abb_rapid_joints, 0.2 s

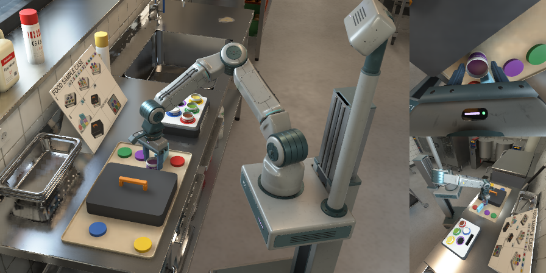R joints -104 -60 -107 111 -66 66 -10, 489 -209 57, 0 0 -100, 58 -81 0, 61. Torso joints 539. Base. Camera 653 1225 1217, -20 -79 -58, -98 21 4
MoveAbsJ [-104.3,-60.3,-106.6,110.6,-65.9,65.8,-10.1], vmax, fine, tool0;
g_MoveTo 61.0;
Set_torso [538.9];
Set_base [0.0,0.0,0.0];

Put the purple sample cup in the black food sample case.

MoveAbsJ [-104.3,-60.5,-106.6,110.6,-66.1,65.8,-10.5], vmax, fine, tool0;
